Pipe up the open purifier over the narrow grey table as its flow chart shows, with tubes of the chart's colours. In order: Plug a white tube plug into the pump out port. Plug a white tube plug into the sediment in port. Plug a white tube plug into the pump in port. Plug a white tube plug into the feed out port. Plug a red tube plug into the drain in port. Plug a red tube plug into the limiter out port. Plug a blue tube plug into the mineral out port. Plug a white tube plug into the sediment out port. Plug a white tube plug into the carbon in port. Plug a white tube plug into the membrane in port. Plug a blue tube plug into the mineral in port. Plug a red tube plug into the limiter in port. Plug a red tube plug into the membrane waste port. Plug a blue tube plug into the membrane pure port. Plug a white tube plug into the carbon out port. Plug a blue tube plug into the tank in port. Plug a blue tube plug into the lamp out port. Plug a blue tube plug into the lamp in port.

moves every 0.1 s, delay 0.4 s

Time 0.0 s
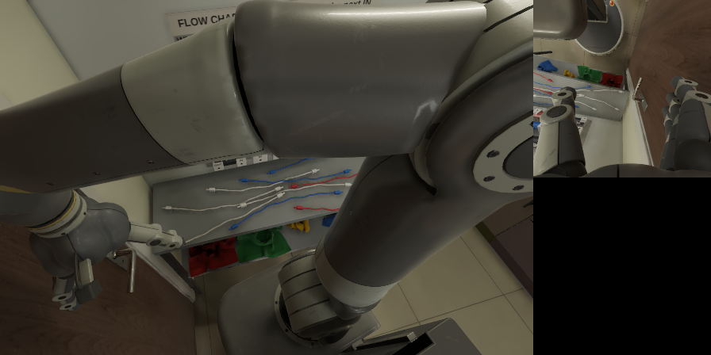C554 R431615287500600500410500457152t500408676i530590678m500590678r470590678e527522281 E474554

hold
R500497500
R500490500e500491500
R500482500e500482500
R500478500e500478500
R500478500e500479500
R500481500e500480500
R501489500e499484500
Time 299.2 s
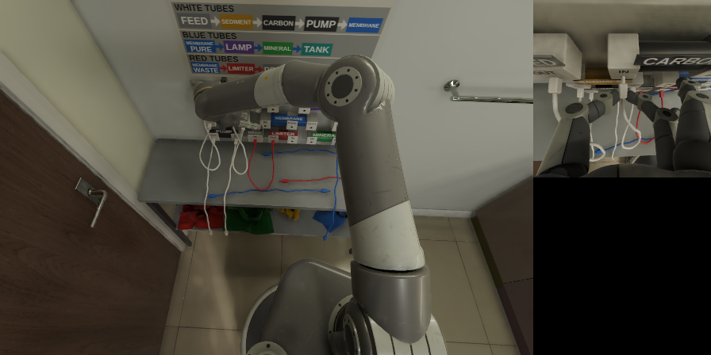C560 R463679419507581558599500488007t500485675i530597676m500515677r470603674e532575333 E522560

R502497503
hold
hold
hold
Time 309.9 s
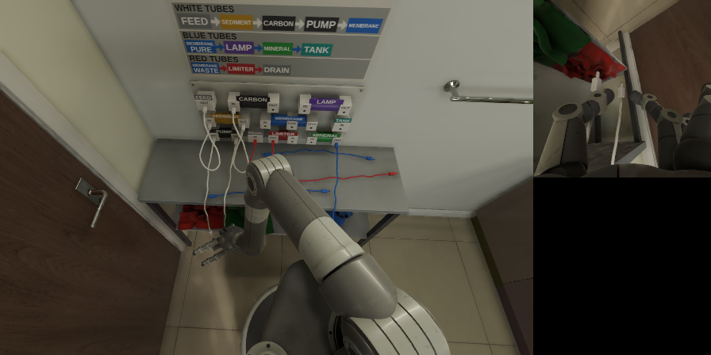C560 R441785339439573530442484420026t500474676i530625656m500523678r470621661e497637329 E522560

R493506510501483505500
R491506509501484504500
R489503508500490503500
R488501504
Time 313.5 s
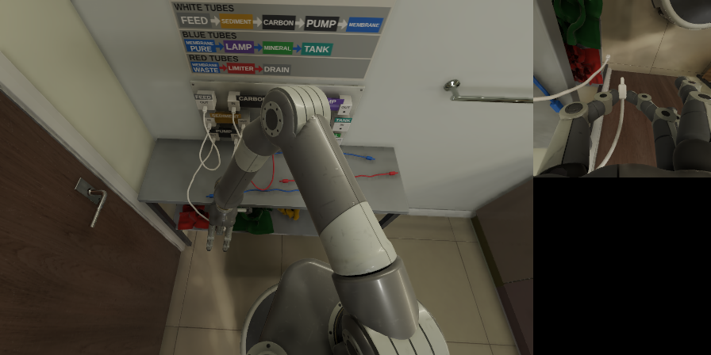C560 R448740339477597498504499400007t500484675i530595676m500514678r470595676e507586331 E522560

R508470513502484491500
R509470513503484490500
R510470513503484491500
R512470513503484491500
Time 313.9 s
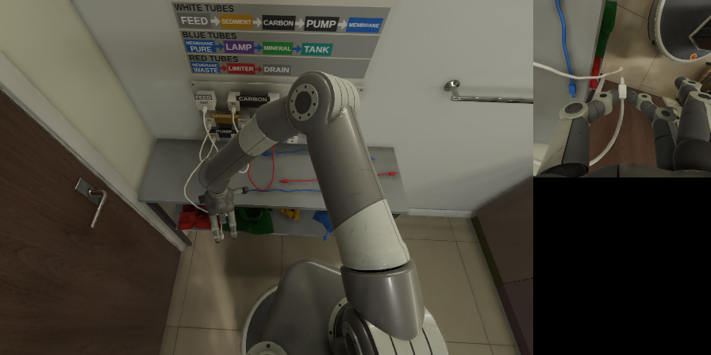C560 R452727343491600496525498403007t500484675i530595676m500514678r470595676e519582334 E522560

R515470514504484491500
R517471514504484491500
R520472514505484492500
R522472515505484492500
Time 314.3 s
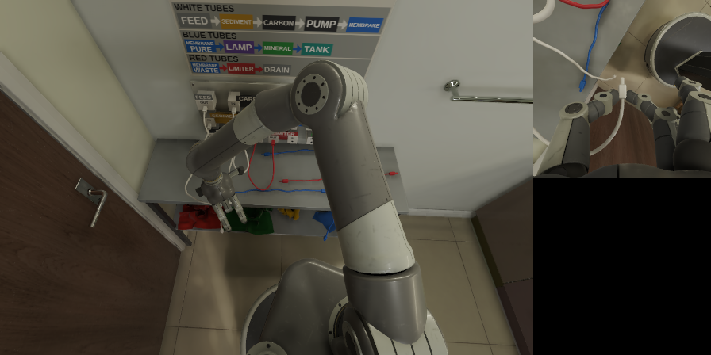C560 R457712349507600500550496414007t500484675i530595676m500514678r470595676e520575331 E522560

R523473516506484492500
R524476518506484493500
R523480520507485493500
R523484523508485494500
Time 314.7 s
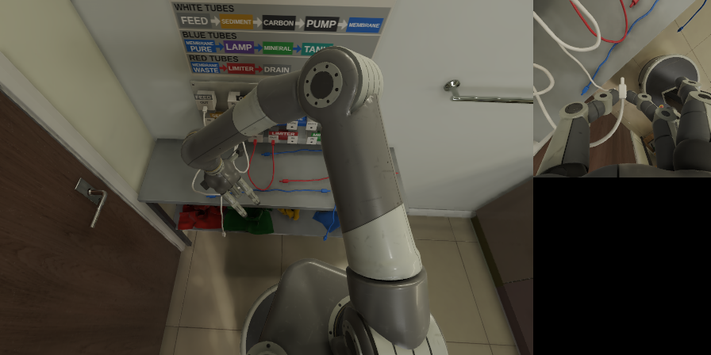C560 R466699356518598510570494428007t500484675i530595676m500514678r470595676e522566327 E522560

R521490526509485495500
R520495529510485496500
R519501533511485498500
R518507537511486499500
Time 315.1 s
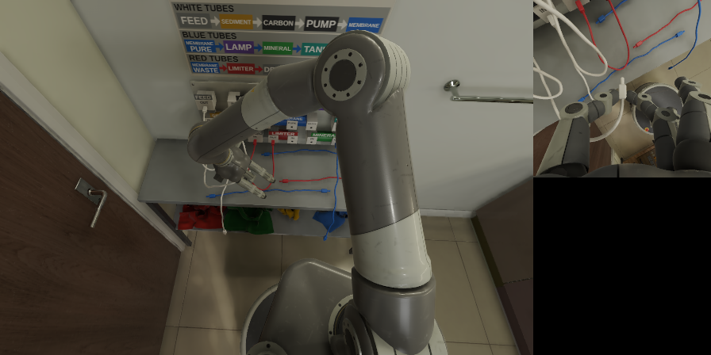C560 R475690363524594523583492444007t500484675i530595676m500514678r470595676e526558322 E522560

R517512541512486500500
R515515545512487501500
R513515547510489501500
R511513549508492501500e516524517
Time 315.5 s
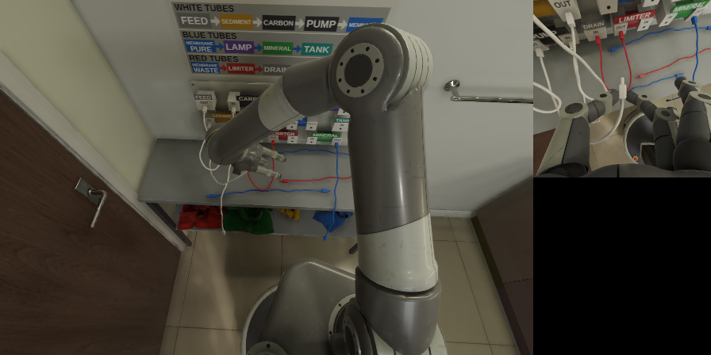C560 R485688379521587545594494467007t500484675i530595676m500514678r470595676e531555320 E522560

R507511544505495502500e513523515
R505508535503497502500e507518511
R502504523e503512508
R501502513
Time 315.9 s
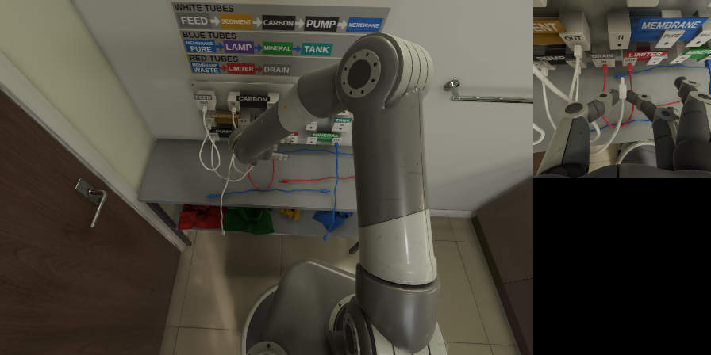C560 R491694399511579560599498484007t500484675i530595676m500514678r470595676e535561325 E522560

R500502506
R500501503
hold
hold
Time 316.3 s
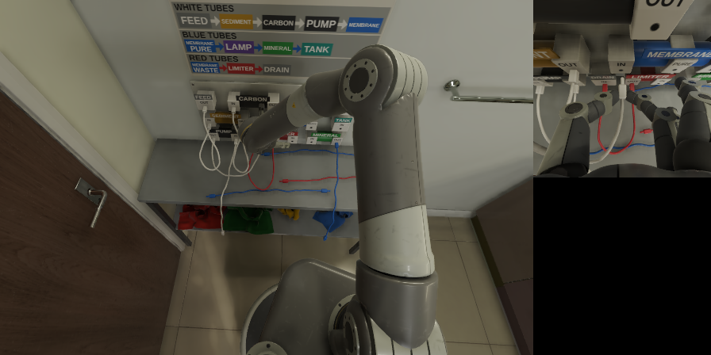C560 R493697413508577564599500488007t500484675i530595676m500514678r470595676e539569330 E522560

R500502503
R500503506501500500500
R499502506
R500500505
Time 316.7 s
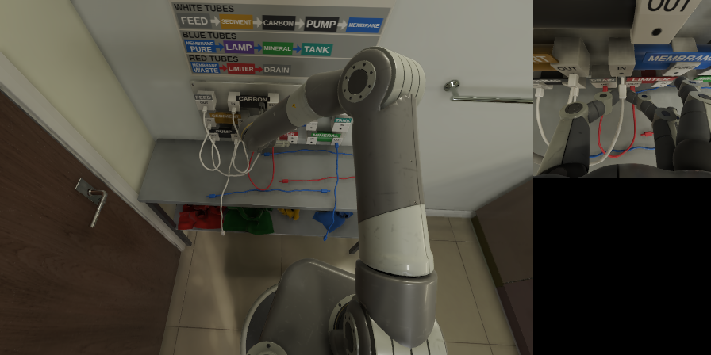C560 R493697414508577564599500488007t500484675i530595676m500514678r470595676e539570331 E522560

R501499505
R501500506
hold
hold
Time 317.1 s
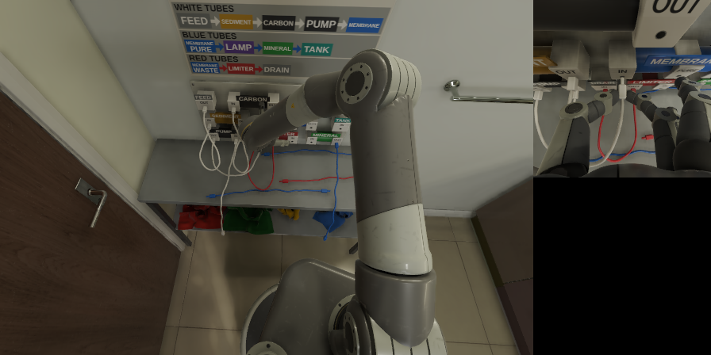C560 R492698416508576564599500488007t500484675i530595676m500514678r470595676e538571332 E522560

hold
R502499501
R501499498
R501501497
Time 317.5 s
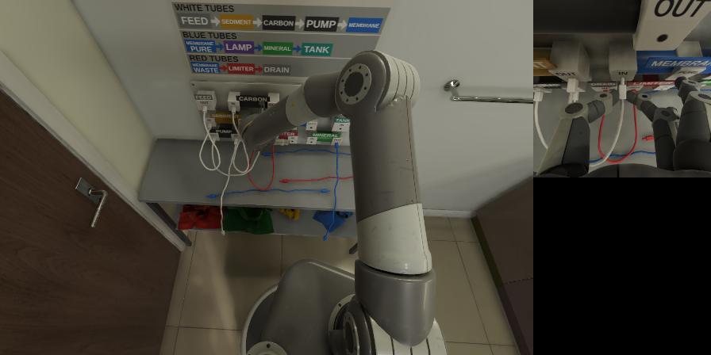C560 R492698418508576564599500488007t500484675i530595676m500515678r470595676e538572333 E522560

R499501497
R499500500
R500500503
R500500505
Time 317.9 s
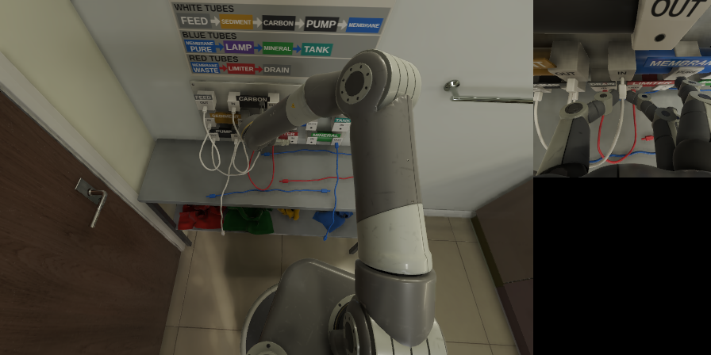C560 R493698417508576564599500488007t500484675i530595676m500515678r470595676e538571332 E522560

R500500505
hold
R501499502
hold
